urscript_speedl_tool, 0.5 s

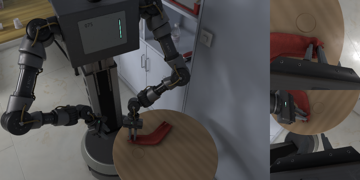R -190 1076 747, 48 88 -3, -5 0 -100, 41. L -53 1180 786, -7 88 -48, -99 -1 14, 17. Base. Camera 1818, -2 70 71, 100 3 0

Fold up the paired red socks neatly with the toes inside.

speedl(in_tool([0.000, 0.000, 0.000, 0.00, 0.00, 0.00]), a=5) # right
rq_move(161) # right
speedl(in_tool([0.000, -0.017, 0.000, 0.00, 0.00, 0.00]), a=5) # left
rq_move(242) # left
set_base([0.000, 0.000, 0.000])
